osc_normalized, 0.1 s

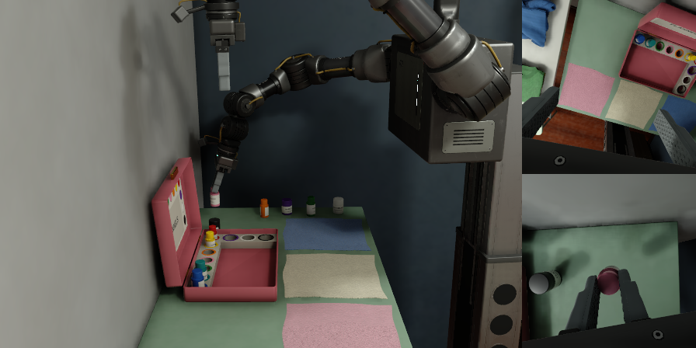R 640 -398 116, 34 3 -94, 8 -100 -1, 23. L 587 236 557, 0 0 -100, 0 -100 0, 110. Camera 575 1427 723, -5 -95 -30, -100 6 -2

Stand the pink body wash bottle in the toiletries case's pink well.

[-0.004, 0.053, 0.058, 0.001, 0.000, 0.014, 0.63, 0.000, 0.000, 0.000, 0.000, 0.000, 0.000, -1.00]
